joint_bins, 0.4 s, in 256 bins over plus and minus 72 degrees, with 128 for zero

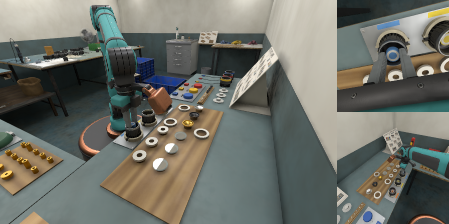R joints 59 2 107 0 71 -40, 371 -512 68, 0 0 -100, 32 95 0, 25. Camera 586 -986 391, -13 86 -49, 99 14 -2

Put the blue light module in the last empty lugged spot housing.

128 128 128 128 128 128 94
